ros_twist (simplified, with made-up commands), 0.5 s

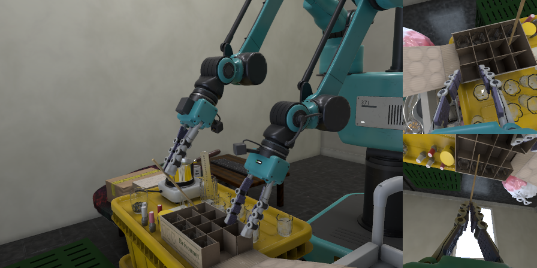R 825 -199 192, 61 -2 -79, 15 98 9, 3. L 740 -75 68, 48 -17 -86, -21 -97 7, 47. Camera 1231 348 396, -66 -72 -19, -73 68 -5

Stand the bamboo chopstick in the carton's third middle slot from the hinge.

right_twist: {linear: {x: -0.028, y: 0.008, z: -0.111}, angular: {x: -0.02, y: -0.01, z: 0.04}}
right_gripper: {position: 0.000}
left_twist: {linear: {x: 0.000, y: 0.000, z: 0.000}, angular: {x: 0.00, y: 0.00, z: 0.00}}
left_gripper: {position: 0.046}
